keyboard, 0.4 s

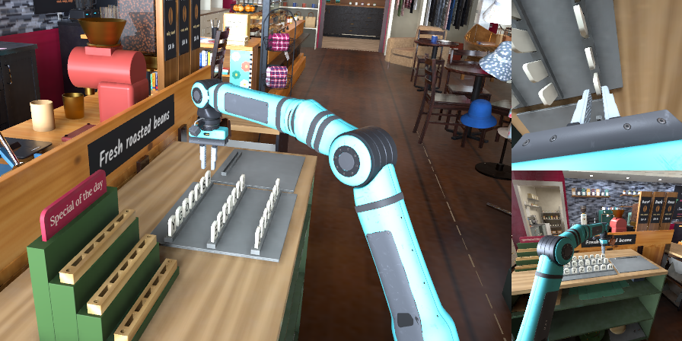R -120 539 1414, 1 100 0, -98 1 19, 20. Base. Camera 624, 2 36 93, 100 -5 0

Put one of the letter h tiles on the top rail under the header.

> a1 f10 s1
